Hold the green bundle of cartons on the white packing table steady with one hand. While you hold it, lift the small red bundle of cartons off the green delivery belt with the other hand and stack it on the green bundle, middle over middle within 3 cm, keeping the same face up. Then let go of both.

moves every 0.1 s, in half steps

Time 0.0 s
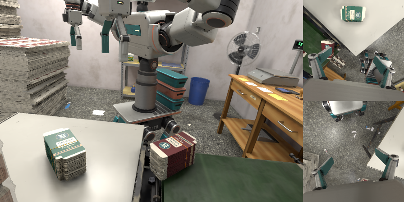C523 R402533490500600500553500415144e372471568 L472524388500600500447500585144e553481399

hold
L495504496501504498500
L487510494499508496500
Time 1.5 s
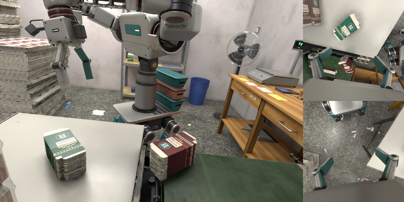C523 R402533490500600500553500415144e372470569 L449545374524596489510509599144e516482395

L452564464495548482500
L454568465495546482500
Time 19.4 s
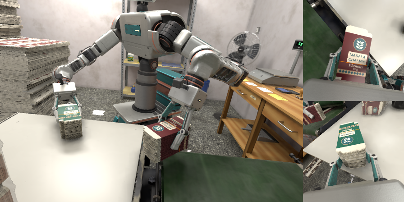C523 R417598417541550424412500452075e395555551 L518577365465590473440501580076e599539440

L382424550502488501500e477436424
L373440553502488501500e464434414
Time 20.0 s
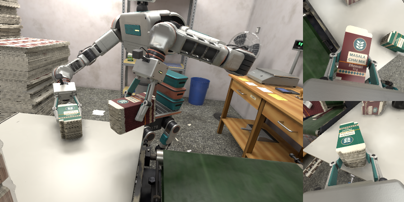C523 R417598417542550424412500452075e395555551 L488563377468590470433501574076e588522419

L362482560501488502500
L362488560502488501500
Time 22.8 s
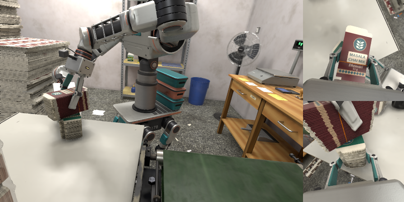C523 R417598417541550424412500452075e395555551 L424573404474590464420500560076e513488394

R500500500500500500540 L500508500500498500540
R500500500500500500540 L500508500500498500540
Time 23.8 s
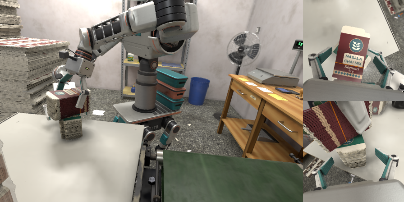C523 R417597418541550424412500452144e394555551 L424574405474590465420500559144e513488394

R476466543 L523426513
R467452561 L534404512502498501500
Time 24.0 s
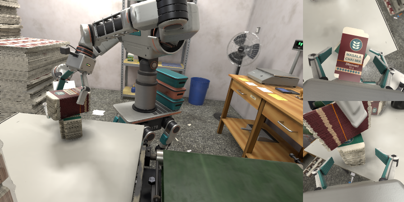C523 R416596420541550424412500452144e391555554 L425569405474590464420500559144e515486394

R458436575 L539406504511488499500
R456430581 L536422490520476498500
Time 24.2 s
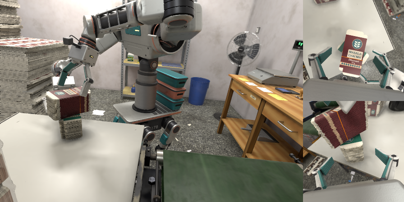C523 R413591426541550424412500453144e386554560 L428561406474590465419499558144e520483394

R460428576 L532442476528466496500
R465432565 L531456466532462497500
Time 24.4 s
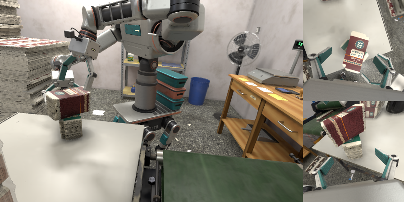C523 R409585432541550424412500453144e380552567 L431555405477592470414496551144e523481395

R475444549 L530468457534460498500
R484460533 L528480450534460498500
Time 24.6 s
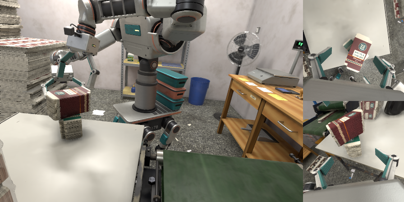C523 R407580437541550424412500453144e377550571 L434552402481595476409492541144e527480395

R492476519 L523492444535460496500
L523502440533460495500
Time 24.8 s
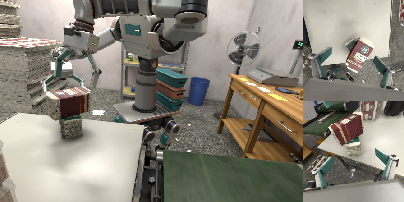C523 R406578439541550424412500453144e375549573 L435551398484597483405489530144e529481395

L520514441533460495500
L518522443532458497500e505508497
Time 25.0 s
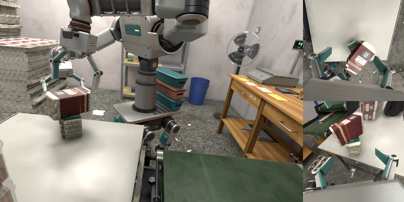C523 R406577439541550424412500452144e375549573 L437552393486599491402488518144e530482395

R500500500 L512532447532458497500e499512498
L509538450532458497500
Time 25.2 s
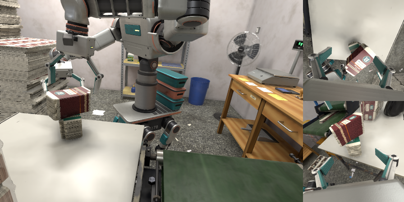C523 R406577439541550424412500452144e375549573 L438554388488599499401488505144e530483394

L505544458532460497500
L503552463532460497500
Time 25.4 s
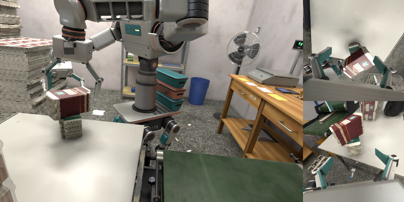C523 R406577439541550424412500452144e375548573 L439557385488599506401489493144e529485394

L498556472532460499500e488538492
L496560480532460499500e486544491
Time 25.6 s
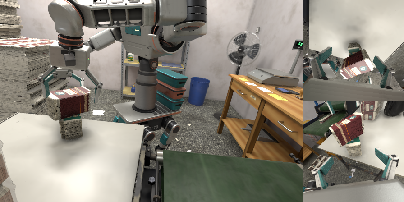C523 R406577439541550424412500452144e375549573 L439562382488598514402491481144e528487393

L493562489532460499500
L490564497532460499500
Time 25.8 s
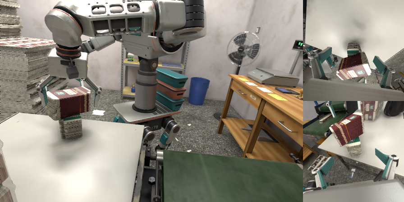C523 R406577439541550424412500452144e375549573 L439567381486597522405493469144e527491393

L487562509528466498500
L487560515521472498500
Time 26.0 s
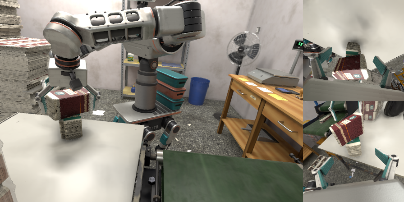C523 R406577439541550424412500452144e375549573 L438572381484595528409497459144e525493392

L486554519515482500500
L488544517
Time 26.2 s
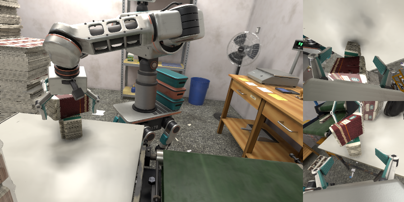C523 R406577439541550424412500452144e375549573 L436576383483593532412500453144e524496392

R500500500 L492528512
L496514507500500500500
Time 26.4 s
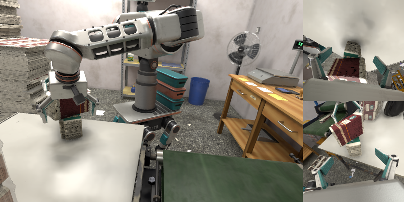C523 R406577439541550424412500452144e375549573 L436579384482593533412500452144e523497392

hold
hold
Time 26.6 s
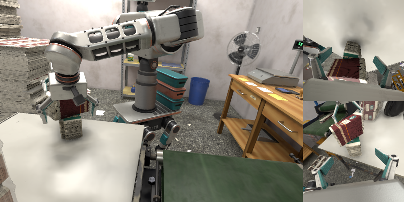C523 R405577439541550424412500452144e375549573 L435580384482593533412500452144e523497392

hold
L499512504
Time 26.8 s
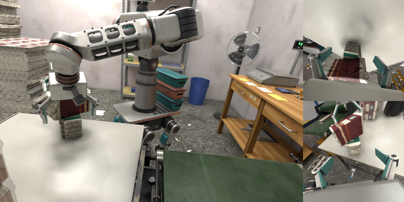C523 R406577439541550424412500452144e375549573 L435580384482593533412500452144e523497392

L495526509
L491548516
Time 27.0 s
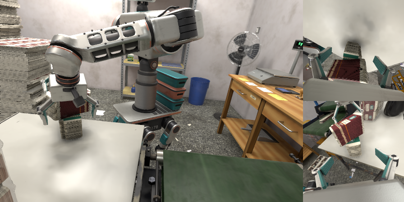C523 R406577439541550424412500452144e375549573 L435582385482593533412500452144e523498392

L487564523
L486572525
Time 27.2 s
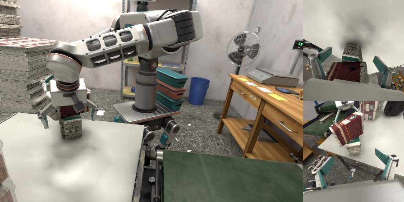C523 R406577439541550424412500452144e375549573 L434587387482593533412500452144e522499392

L486572525
L490558520
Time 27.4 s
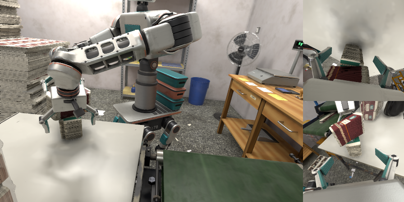C523 R406577439541550424412500452144e375549573 L433593389483593533412500452144e520502392

L491542514
L495524509
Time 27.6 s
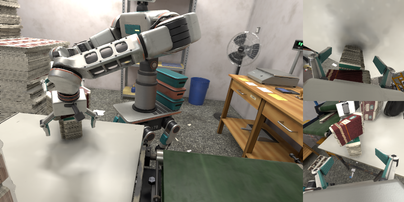C523 R406577439541550424412500452144e375549573 L432596390482593533412500452144e519504392

hold
hold
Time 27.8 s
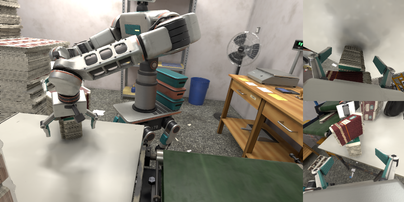C523 R406577439541550424412500452144e375549573 L432597390482593533412500452144e518504392

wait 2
L500500500500500500460
L500500500500500500460
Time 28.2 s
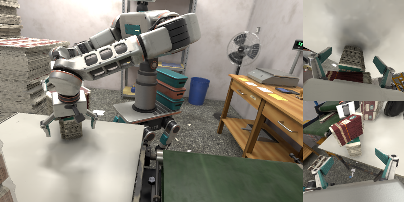C523 R406577439541550424412500452144e375549573 L432597390482593533412500452144e518504392

L500500500500500500460
L500500500500500500460
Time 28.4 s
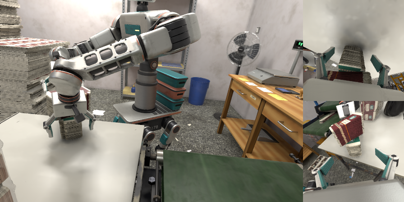C523 R406577439541550424412500452144e375549573 L432597390482593533412500452117e518504392

L500500500500500500460
L500500500500500500460
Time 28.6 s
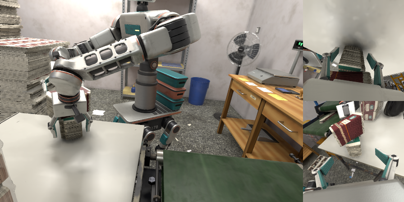C523 R406577439541550424412500452144e375549573 L432597390482593533412500452100e518504392

L500500500500500500460
L500500500500500500460
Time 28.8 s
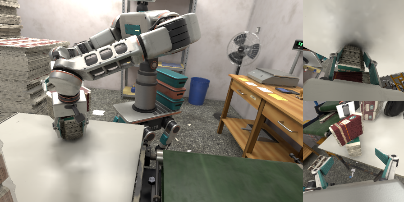C523 R406577439541550424412500452144e375549573 L432597390482593533412500452075e518504392

L500500500500500500490
L500500500500500500490
L502500494500498500490
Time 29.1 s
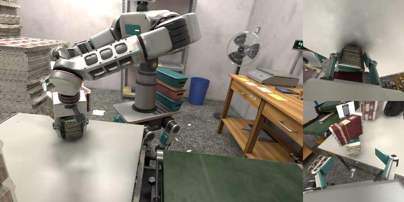C523 R406577439541550424412500452144e375549573 L432597390482593533412500452075e518504392

L507500483e500494500
L515500465500494500500
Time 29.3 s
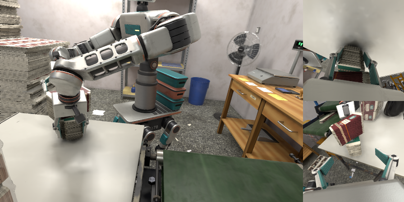C523 R406577439541550424412500452144e375549573 L433597389482593533412500452075e518504392

L523500444500492500500
L531500428500488500500e520516498
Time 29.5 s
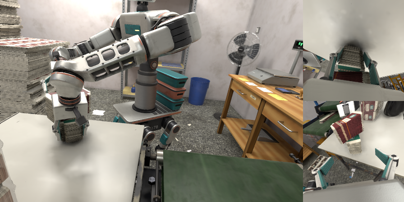C523 R406577439541550424412500452144e375549573 L435597385481593532414500450075e519504392

L536500417500486500500e521522498
L540500412500486500500
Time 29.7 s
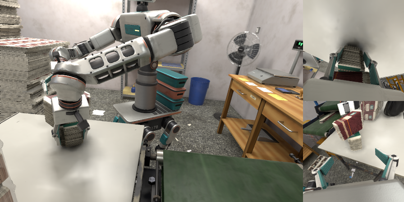C523 R406577439541550424412500452144e375549573 L437597378480593531416500446075e521505392

L542500410500486500500
L540500410500486500500
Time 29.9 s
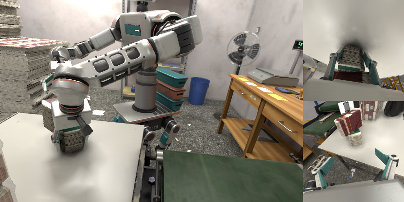C523 R405577439541550424412500452144e375549573 L441597371479593531418500443075e522507392

L541500408500486500500
L539500407500486500500
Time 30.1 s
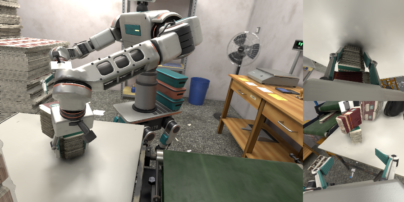C523 R405577439541550424412500452144e375549573 L444597363478593530420500440075e522508392

L541500408500486500500e491524503
L539498414500486500500e485530502
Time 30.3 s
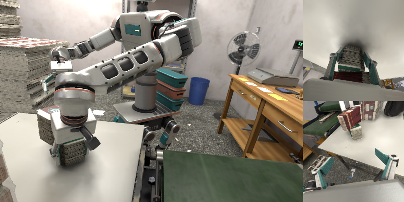C523 R406577439541550424412500452144e375549573 L447597356476593529422500437075e521509392

L534498423500486500500e482534503
L528498435500488500500e480530504
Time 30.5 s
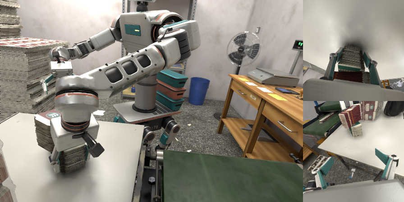C523 R406577439541550424412500452144e375549573 L450597350476593528425500434075e520512392

L521500452e482524505
L514500469
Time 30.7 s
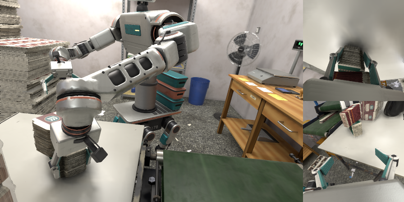C523 R406577439541550424412500452144e375549573 L452597346475593528426500433075e518514392

L507500485500498500500
hold
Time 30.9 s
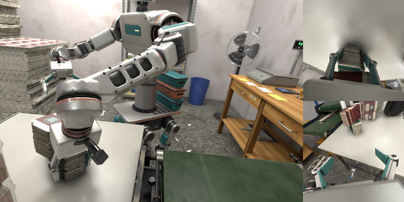C523 R406577439541550424412500452144e375549573 L452597345475593527426500432075e517515393

hold
hold
L502500501500500500540
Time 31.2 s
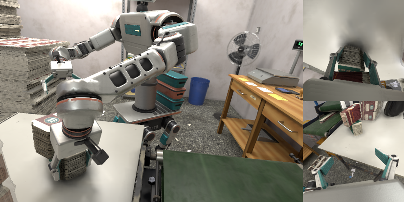C523 R406577439541550424412500452144e375549573 L452597345475593527427500432075e517515393

L502500501500500500540
L500500500500500500540
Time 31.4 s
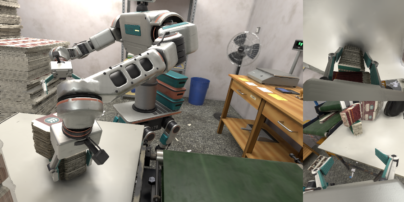C523 R406577439541550424412500452144e375549573 L452597345475593527427500432091e518515393

L500500500500500500540
L500500500500500500529
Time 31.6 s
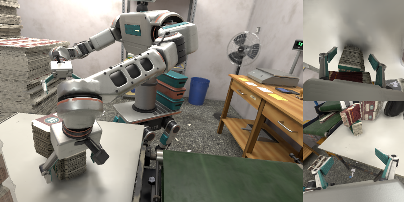C523 R406577439541550424412500452144e375549573 L452597345475593527427500432115e518515393

L500500500
hold
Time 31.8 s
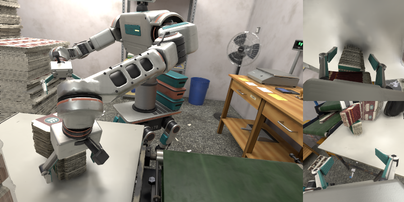C523 R406577439541550424412500452144e375549573 L452597345475593527427500432116e518515393

hold
hold
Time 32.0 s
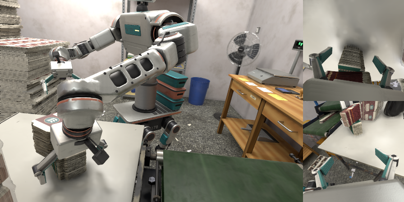C523 R406577439541550424412500452144e375549573 L452597345475593527427500432144e518515393

hold
L503492497
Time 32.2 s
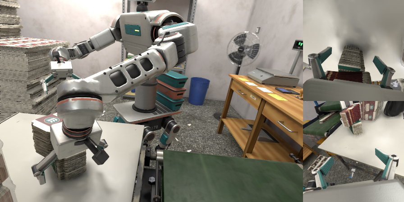C523 R406577439541550424412500452144e375549573 L452597345475593527427500432144e517515393

L506478494
L512452487e509490497
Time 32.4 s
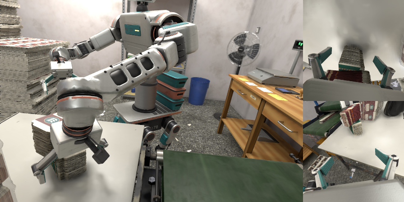C523 R406577439541550424412500452144e375549573 L453596344475593527427500432144e518515392

L519424479
L525400474
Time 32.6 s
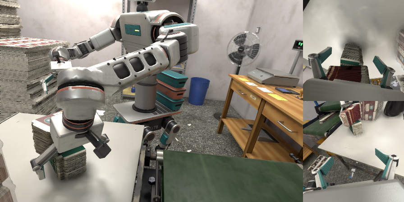C523 R405577439541550424412500452144e375549573 L454589342474593527427500432144e519514392

L528384471
L526380470
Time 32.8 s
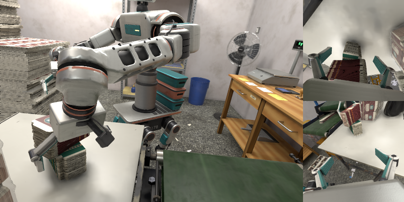C523 R405577439541550424412500452144e375549573 L456580340474593527427499432144e520511392

L525386474
L519406479
